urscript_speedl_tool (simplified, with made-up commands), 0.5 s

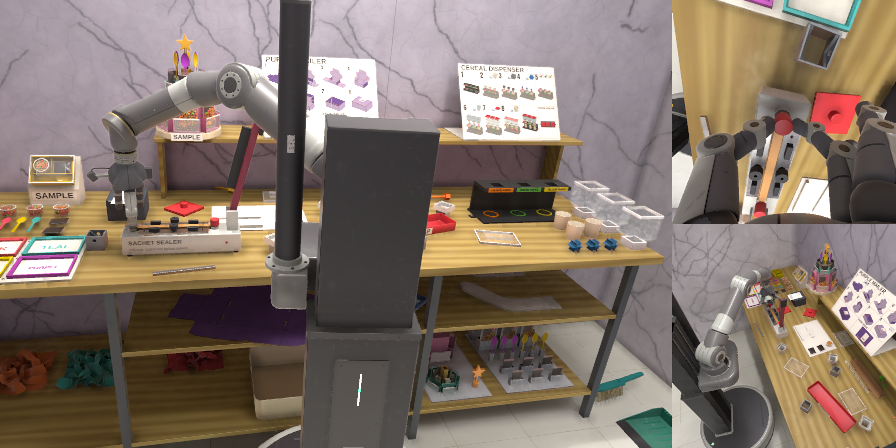R -553 632 1411, -2 100 5, -38 -5 92, 19, tips 0 -23 175, 30 101 174, 0 19 177, -30 101 174. Base. Camera 739, 3 40 92, 100 -7 0

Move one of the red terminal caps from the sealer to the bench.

speedl(in_tool([0.001, 0.001, -0.007, 0.00, 0.00, 0.00]), a=5)
rq_move(248)
set_thumb([0.000, 0.000, 0.000])
set_index([0.000, 0.000, 0.000])
set_middle([0.000, 0.000, 0.000])
set_ring([0.000, 0.000, 0.000])
set_base([0.000, 0.000, 0.000])
